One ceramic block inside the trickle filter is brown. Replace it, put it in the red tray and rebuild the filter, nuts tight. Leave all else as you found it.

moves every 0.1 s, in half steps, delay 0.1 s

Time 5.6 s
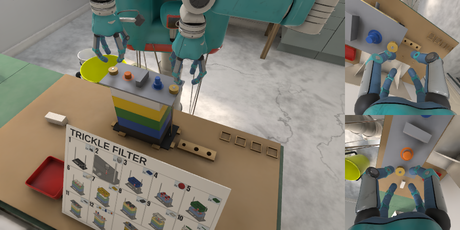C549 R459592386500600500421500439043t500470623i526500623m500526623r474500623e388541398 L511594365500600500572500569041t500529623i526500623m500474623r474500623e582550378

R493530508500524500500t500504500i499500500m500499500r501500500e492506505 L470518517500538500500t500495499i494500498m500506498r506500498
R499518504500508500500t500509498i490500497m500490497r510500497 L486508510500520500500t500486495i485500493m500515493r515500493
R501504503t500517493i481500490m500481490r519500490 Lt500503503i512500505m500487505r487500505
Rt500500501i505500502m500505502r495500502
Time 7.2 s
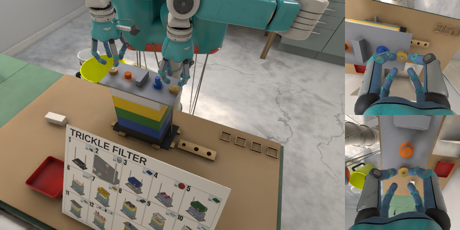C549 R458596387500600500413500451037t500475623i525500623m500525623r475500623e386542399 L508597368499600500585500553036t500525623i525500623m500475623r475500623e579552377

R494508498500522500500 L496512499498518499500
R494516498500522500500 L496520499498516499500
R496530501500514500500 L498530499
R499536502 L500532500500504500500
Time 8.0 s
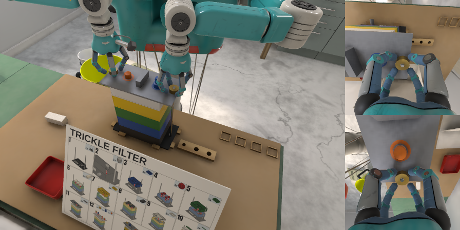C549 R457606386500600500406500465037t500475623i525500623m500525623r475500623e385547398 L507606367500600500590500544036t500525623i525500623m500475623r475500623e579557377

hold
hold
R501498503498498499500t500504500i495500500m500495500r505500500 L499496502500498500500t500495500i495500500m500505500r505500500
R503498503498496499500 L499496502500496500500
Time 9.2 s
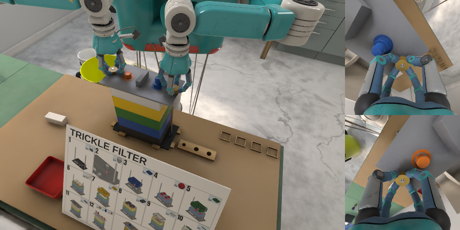C549 R457606386500600500468500405023t500482622i518500623m500518623r482500622e386549397 L507606367500600500523500597023t500518622i518500622m500482622r483500622e579555377

R499496502500390500500t500508496i486500493m500486493r514500493 L499494502500388500500
R501494503499388502500t500509495i484500492m500485492r515500492 L499494502499388502500
R501494503499388502500t500509496 L499494502499388502500t500490495i484500492m500514493r514500493
R499496502500388500500 L500494500499388502500t500492496i486500493m500512494r512500494
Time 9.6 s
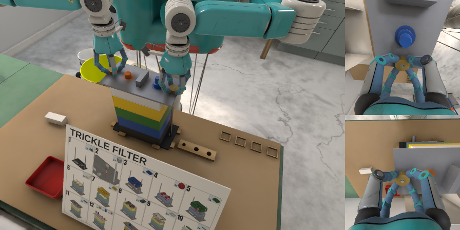C549 R457606386500600500558500418023t500482622i518500622m500518622r482500622e386552397 L507606367500600500435500576023t500518622i518500622m500482622r483500622e579553377

R499496502498388499500m500484492r516500492 L500494500499390502500t500490495i484500492m500514493r514500493
R499494502497388501500t500510496 L500494500499388502500t500488495i482500491m500516492r516500492
R499494502499388502500e498502499 L499494502502388501500t500488494i481500490m500517491r517500491
R499496502499388502500 L499494502502386501500
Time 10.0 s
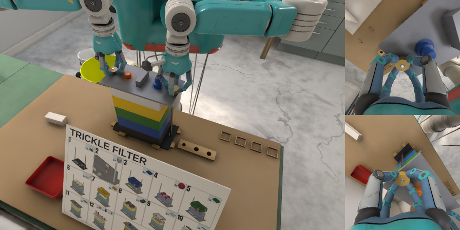C549 R457606386500600500599500488023t500482622i518500622m500518622r482500622e385553397 L507606367500600500400500503023t500518622i518500622m500482622r482500622e579552377

R499496504499388502500 L499494502500388500500
R499494504500388500500 L499494502499390502500
R499496502500390500500t500510495i483500491m500483491r517500491 L500494500499390502500
R499496502498388499500t500512494i481500490m500481490r519500490 L501494503500388500500
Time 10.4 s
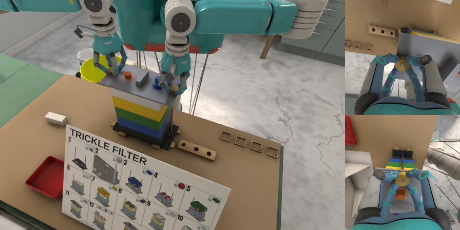C549 R457606386500600500576500565023t500482622i518500622m500518622r482500622e386556396 L507606367500600500430500429023t500518622i518500622m500482622r482500622e579550378

R499496502497388501500e503502499 L501494503500388500500
R499496502497388501500 L501494503500388500500
R499494502499388502500 L501494503499388502500
R499496504500388500500 L501494503499388502500
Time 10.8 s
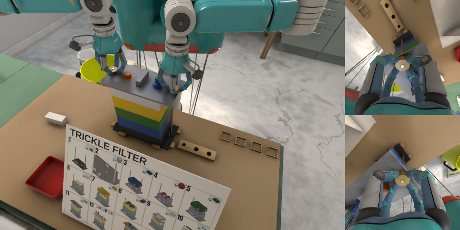C549 R457606386500600500513500599022t500482622i518500622m500518622r482500622e386556396 L507606367500600500495500400023t500518622i518500622m500482622r482500622e579549378

R499496502500388500500 L501494503502388501500
R499496502498388499500 L501494503502388501500
R499496502497390501500 L501494503500388500500
R499494504497396501500 L501494503500394500500
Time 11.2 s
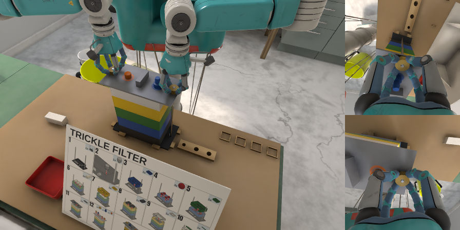C549 R457606386500600500428500569022t500482622i518500622m500518622r482500622e386559396 L507606367500600500578500438023t500518622i518500622m500482622r482500622e578546378

R499496502500436500500e501500498 L501494503500436500500
R499496502500476500500 L501494503500478500500
L501496503500496500500
hold
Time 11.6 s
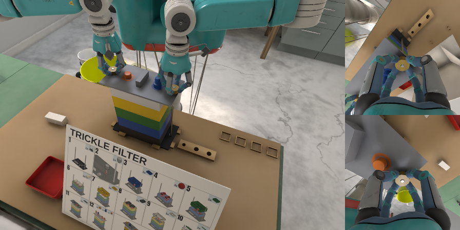C549 R457606386500600500411500545022t500482622i518500622m500518622r482500622e386559396 L507606367500600500593500463023t500518622i518500622m500482622r482500622e578545378

R499494502t500509495i486500493m500486493r514500493 L501494503t500491496i485501493m501513494r513501494
R499484502t500503499i495500498m500495498r505500498 L501484503t500497499i495500498m500505498r505500498
R499476504500508500500t500499500i501500500m500501500r499500500 L501476503500508500500t500501500i501500500m500499500r499500500
R501476504500544500500t500498500i502500500m500502500r498500500 L501478503500544500500t500502500i502500500m500498500r498500500
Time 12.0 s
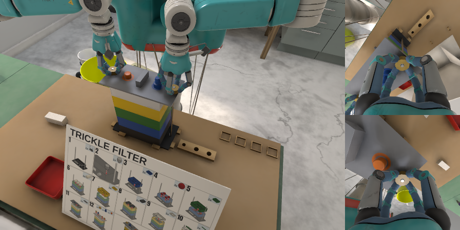C549 R457604386500600500412500548025t500480623i519500623m500519623r481500623e386559396 L507604367500600500592500461025t500519622i520500623m500480623r482500622e578544379

R502484505500582500500t500497500i503500500m500503500r497500500 L501486504498582499500t500504500i502500500m500498500r497500500
R501498503500600500500t500496500i505500500m500506500r495500500 L499498502498600499500t500504500i504500500m500496500r495500500
R500500500500602500500t500496500i505500500r495500500 L499500502500604500500t500504500i504500500m500496500r495500500
R500498500501604498500m500504500 L499498502501604498500t500503501m500496501r496500501
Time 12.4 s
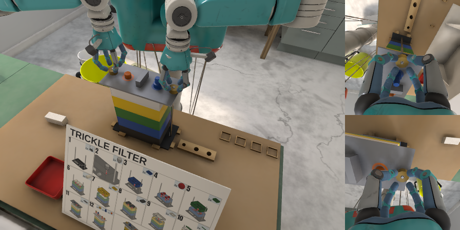C549 R457603386500600500461500592033t500477623i523500623m500523622r477500623e386556396 L507603367500600500547500412032t500523622i522500623m500478622r478500622e579546378

R501496503501604498500m500502501e499482504 L501496504498604499500i502500501m500497501
R499498502500604500500t500499501 L499498504498604499500
R499498502500604500500 L499498502498604499500i501500500m500499500
R499498502501604498500 L500498500501604498500r499500500
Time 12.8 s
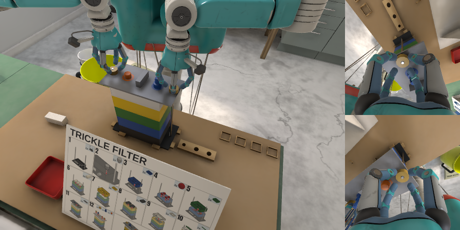C549 R457603386500600499537501593037t500475623i525500623m500525623r475500623e386553397 L507603367500600500471500404036t500525623i525500623m500475623r475500623e579548378

R499498502501604498500 L502498501499604497500
R501496503503604499500 L501496503498604499500
R501496503503604499500 L501496503500604500500
R501498503500604500500 L499498502500604500500
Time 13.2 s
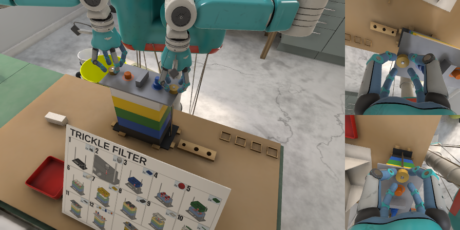C549 R457603386500600500592500540037t500475623i525500623m500525623r475500623e385552397 L507603367500600500412500452037t500525623i525500623m500475623r475500623e579550378

R499498502500604500500 L499498502498604499500
R499496502500604500500e501484503 L499496502498604499500
R501496503501606498500 L501496503500604500500
R501498503501604498500 L501498503501604498500
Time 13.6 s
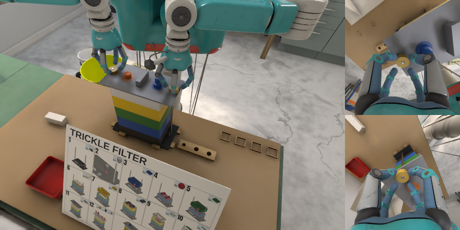C549 R457603386500600500596500473037t500475623i525500623m500525623r475500623e386550397 L507603367500600500402500518037t500525623i525500623m500475623r475500623e579552377

R499498502500604500500 L500498500499604497500
R500496500500604500500 L499498502498604499500
R500496500501604498500 L499498502500604500500
R501498503501604498500 L501498503500604500500
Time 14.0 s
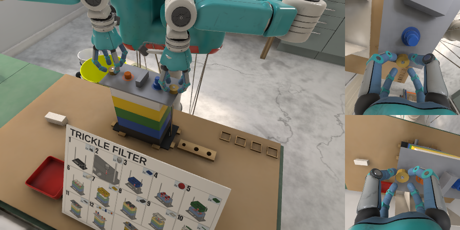C549 R457603386500600500541500409037t500475623i525500623m500525623r475500623e386547398 L507603367500600500450500587037t500525623i525500623m500475623r475500623e579554377

R499498502501604498500 L499496502498604499500
R499498502500604500500e501484503 L499496502498606499500
R501496503500604500500 L499498502499604497500
R501496503501604498500 L501498503499604497500
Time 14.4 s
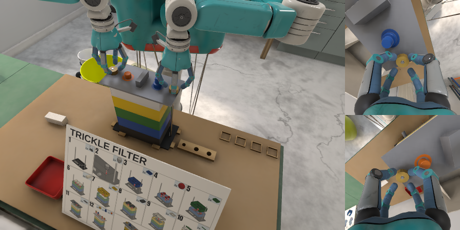C549 R457603386500600500465499406037t500475623i525500623m500525623r475500623e386544398 L507603367500600500526500597037t500525623i525500623m500475623r475500623e579555377

R499498502501604498500 L499498502500604500500
R499498502501604498500 L499498502500604500500
R501500503501596498500 L501498503498596499500
R501508503500562500500 L501506503498562499500
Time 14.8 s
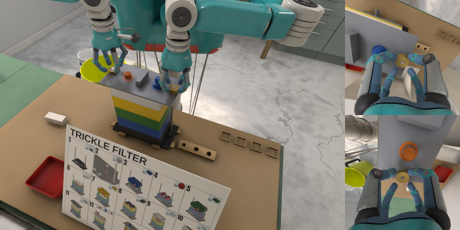C549 R457603386500600500410500456037t500475623i525500623m500525623r475500623e386543399 L507603367500600500585501552037t500525623i525500623m500475623r475500623e579556377

R499514502 L500514500501522498500
R499510502 L500512500
R499502502500500500500
hold
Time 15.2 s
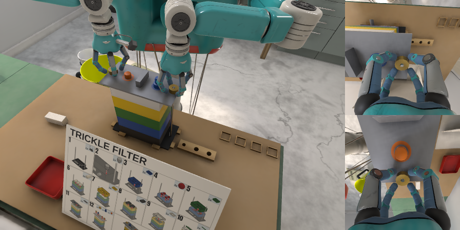C549 R457605386500600500406500465037t500475623i525500623m500525623r475500623e386544398 L507605367500600500590500544037t500525623i525500623m500475623r475500623e579557377

hold
R499498502500498500500t500505500i497500501m500495500r503500501 L499496502499498502500t500495500i497500500m500504500r504500500
R500498500500496500500t500506500i496500501r504500501 L497498503500496500500i496500500m500505500r505500500
R500498500500494500500t500506499i496500500m500494499r504500500 L499498504500494500500t500494500i496500500m500505500
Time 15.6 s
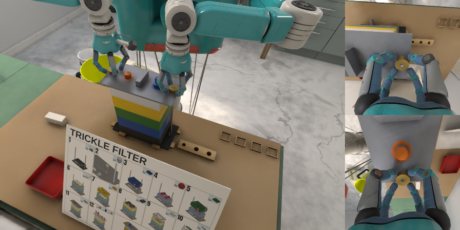C549 R457605386500600500407500463030t500478624i523500624m500522624r477500623e386544398 L507605367500600500589500545031t500522623i523500623m500477623r477500623e578557377

R499498502500488500500t500505500i494500500m500495500r506500500 L499496502500488500500t500495500i496500500m500505500r505500500
R499496502500452500500t500503498i495500498m500496498r504500498e499496502 L500496500500452500500i496500500m500504500r505500500
R499496502500412500500t500506497i492500496m500491496r508500496 L499498502500412500500t500498499i499500500m500502499r501500499
R499498502498392499500t500509495i488500494m500486493r512500494 L499498502499392502500t500494497i495500497m500507497r505500497
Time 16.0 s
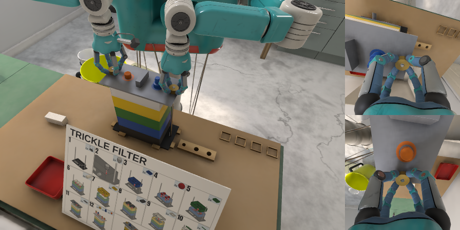C549 R457605386500600500426500433024t500481623i519500623m500519623r481500623e386544398 L507605367500600500568500573025t500519624i520500623m500480624r481500623e578557377

R499496502497388501500t500508497i490500496m500489495r510500496 L499498502499390502500t500491495i490500495m500511494r510500495
R499496502499388502500t500507497i491500496 L499496502499388502500t500490495i488500495m500513494r512500495
R499496502499388502500t500506498i493500497m500491496r507500497 L499496502502388501500
R499496502500388500500 L499496502502388501500
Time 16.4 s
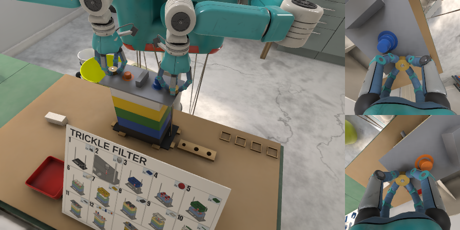C549 R457605386500600500499500400023t500482623i518500622m500519623r481500622e386547398 L507605367500600500492500600023t500518623i519500622m500482623r482500622e579556377

R499496502500388500500e500502500 L499496502500388500500
R499496502497390501500 L499496502499388502500
R499496502497390501500 L499496502499390502500
R499496502499388502500 L499496502499388502500
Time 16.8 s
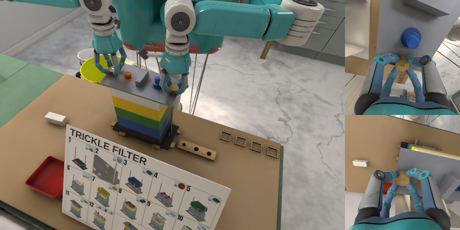C549 R457605387500600500573500432024t500482623i518500622m500519623r481500622e385548398 L507605367500600500421500561023t500518623i519500622m500482623r482500622e579555377

R499496502500388500500 L500496500502388501500
R499496502500388500500 L500496500502388501500
R499496502499388502500 L499496502500388500500
R501496503497388501500 L499496502499388502500
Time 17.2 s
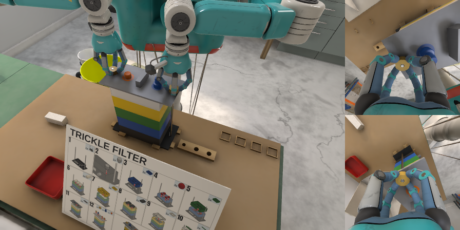C549 R457605386500600500600500509024t500482623i518500622m500519623r481500622e385551397 L507605367500600500402500482023t500518623i518500622m500482623r482500622e578554377

R501496503498390499500e500504500 L499496502499390502500
R501496503500388500500 L499496502500388500500
R499496502499388502500 L499496502500388500500
R501496503499388502500 L499496502499388502500
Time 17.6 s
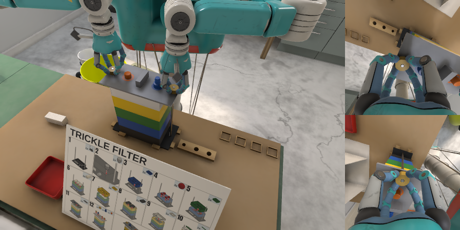C549 R457605386500600500561500579024t500482623i518500622m500519623r481500622e385553397 L507605367500600500447500415023t500518623i519500622m500482623r482500622e578552377

R501496503500388500500 L499496502499388502500
R499496502500388500500e497502501 L499496502501388503500
R499496502498390499500t500507497i492500497m500490496r508500497 L499496502502390501500
R501496503498388499500t500506497i494500497m500491496r507500497 L499496502500388500500
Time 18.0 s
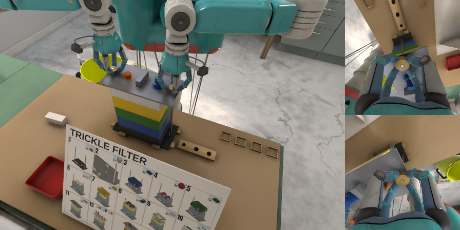C549 R457605386500600500483500598024t500482623i518500622m500519623r481500622e385554397 L507605367500600500526500404023t500518623i519500622m500482623r482500622e579551378

R499496502500388500500 L499496502500388500500
R499496502499388502500 L501496503499390502500
R499496502497396501500i494500498 L499496502499396502500
R499496504498436499500 L499496502500434500500
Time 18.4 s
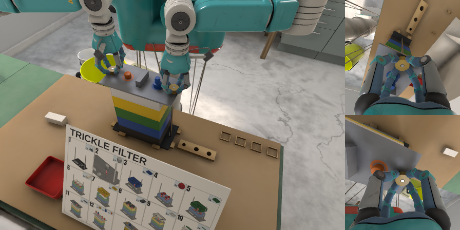C549 R457605386500600500416500555024t500482623i518500622m500519623r481500622e386557396 L507605367500600500588500453023t500518623i519500622m500482623r482500622e578548378

R499496504500476500500 L499496502500476500500
R499496502
Rt500508497i492500497m500490496r508500497
Rt500508496m500489495r509500496
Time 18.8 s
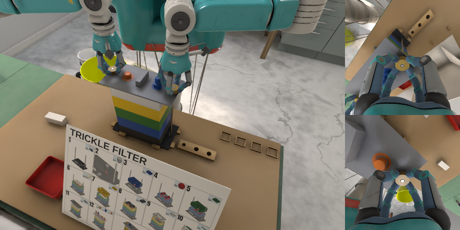C549 R457605386500600500411500545023t500482623i518500623m500519623r481500622e386557396 L507605367500600500593500463023t500518623i519500622m500482623r482500622e578548378

hold
R499492502t500504498i496500498m500494498r505500498 L499492502t500495498i494500498m500506498r505500498
R499482504t500499500i501500500m500499500r500500501 L499482502t500501500i499500500m500501500r501500500
R499480504t500498500i502500500m500502500r498500500 L499480502500524500500t500502500i501500500m500499500r499500500
R501484504t500497500i503500500m500503500r497500500 L501484504500564500500t500503500i502500500m500498500r497500500
R501494503500524500500t500495500i505500500m500505500r495500499 L501494504500592500500t500504500i504500500m500496500r495500500
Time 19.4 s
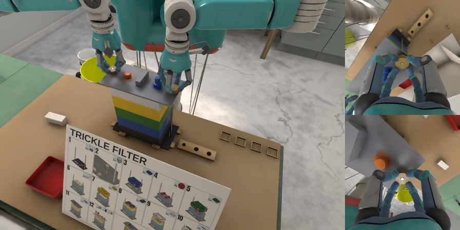C549 R457603386500600500411500546025t500481623i519500623m500519623r480500623e386556396 L507603367500600500590500456025t500520623i520500623m500481623r482500623e578547378

R500498500500564500500m500505500r496500500 L500498500498602499500t500505500m500495500r495500500
R500498500500594500500t500497500i504500500r497500500e499486502 L500498500499604497500i504500500m500496500r496500500
R499498502501604498500 L501498504499606497500m500497500
R499498502501604498500 L501498504500604500500
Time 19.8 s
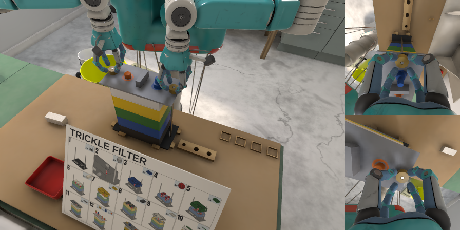C549 R457603386500600500437500577035t500476623i524500623m500524623r476500623e386554396 L507603367500600500538500408034t500524623i523500623m500477623r477500623e578549378

R499498502500604500500 L499498502500604500500
R501498503500604500500 L500498500498604499500r499500500
R501496503501604498500 L501498503498604499500
R501496503501604498500e501486503 L501496503498604499500
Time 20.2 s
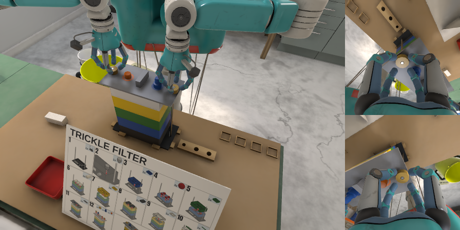C549 R457603386500600500519500598036t500475623i525500623m500525623r475500623e385552397 L507603367500600500453500411037t500525623i525500623m500475623r475500623e579551377

R499498502500604500500 L499496502498604499500
R499498502502604501500 L499498502499606497500
R501496503501604498500 L499498502501604498500
R499496502501604498500 L499498502500604500500
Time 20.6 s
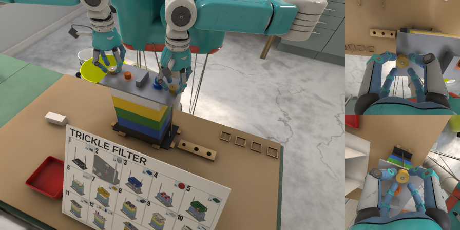C549 R457603386500600500576500565036t500475623i525500623m500525623r475500623e385550397 L507603367500600499408500461037t500525623i525500623m500475623r475500623e579552377

R499498502500604500500 L501498503500604500500
R501498503500604500500e499486502 L501496503498604499500
R501498503501604498500 L499496502498604499500
R499496502501604498500 L499498502499604497500
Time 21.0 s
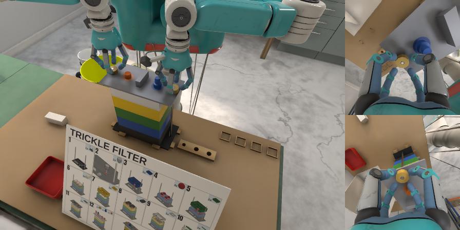C549 R457603386500600499599500483036t500475623i525500623m500525623r475500623e385547398 L507603367500600500411500545037t500525623i525500623m500475623r475500623e579554377

R499498502500604500500 L499498502499604497500
R500498500500604500500 L500498500500604500500
R502498501501604498500e501488503 L502498501500604500500
R501496503501604498500 L501496503498604499500
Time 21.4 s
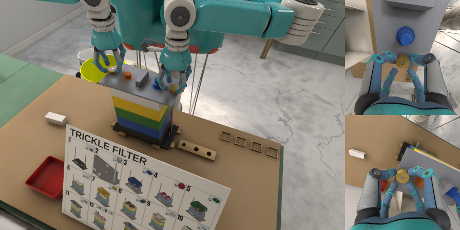C549 R457603386500600499566500425036t500475623i525500623m500525623r475500623e386546398 L507603367500600500459500591037t500525623i525500623m500475623r475500623e578555377

R499496502501602498500 L499496502498602499500
R499498502501604498500 L499498502501604498500
R499498502501604498500 L501498503501604498500
R501496503500604500500e504484501 L501496503498604499500
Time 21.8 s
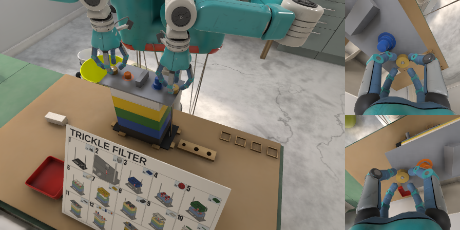C549 R457603386500600500494500400036t500475623i525500623m500525623r475500623e386544399 L507603367500600500535500594037t500525623i525500623m500475623r475500623e578556377

R501496503500604500500 L501496503498604499500
R501498503501604498500 L499502502498582499500
R499498502501602498500 L499512502500538500500
R499502502501580498500 L499514502
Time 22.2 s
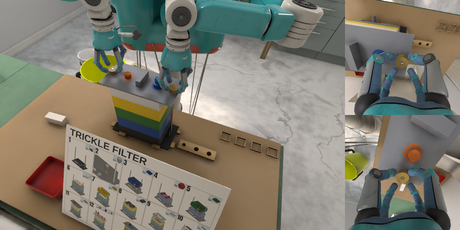C549 R457603386500600500426500433036t500475623i525500623m500525623r475500623e386541399 L507603367500600500588501548037t500525623i525500623m500475623r475500623e578557377

R499510502500540500500
R499512502
hold
R501500503500500500500
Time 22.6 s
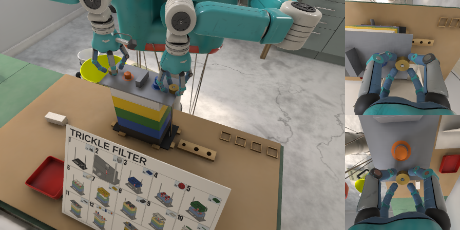C549 R457605386500600500407500464036t500475623i525500623m500525623r475500623e386541399 L507605367500600500590500544037t500525623i525500623m500475623r475500623e579558377

hold
hold
R499498502500498500500t500504500i496500500m500496500r504500500 L500496500t500495500i495500500m500505500r504500500
R499498502500496500500 L500498500500498500500
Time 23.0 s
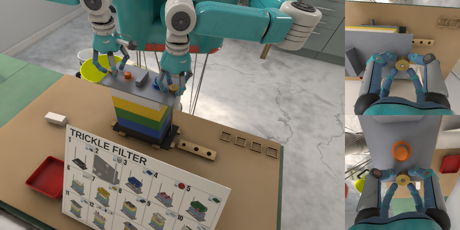C549 R457605387500600500407500464036t500475623i525500623m500525623r475500623e386541399 L507605367500600500590500544037t500525623i525500623m500475623r475500623e579558377

R500498500500496500500t500504500m500496500 L500498500500496500500t500495500i495500500m500505500r504500500
R500496500500488500500t500504500i496500500m500496500r504500500 L499498502500488500500t500495500i495500500m500505500r504500500
R499496502500450500500t500504500i496500500m500496500r504500500 L499496502500450500500i499500500r504500500
R499498502498412499500m500496500r504500500e499502502 L499496502500410500500t500500499m500501500r504500501
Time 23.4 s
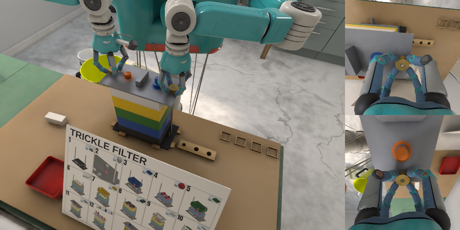C549 R457605386500600500410500456027t500480623i521500623m500521623r480500623e386542399 L507605367500600500585500552026t500520624i520500624m500480624r480500623e578558377

R499498502497392501500t500501499i498500499m500497499r502500499 L499498502500392500500t500496497i494500497m500506497r504500498
R499498502499388502500t500505498i494500497m500492497r507500497 L499498502500388500500t500492496i489500495m500511495r508500496
R499498502499388502500t500508496i489500495m500488494r512500494 L499498502501388503500m500510495
R499498502500390500500t500509496i488500495m500487494r513500494 L499496502499390502500m500509496
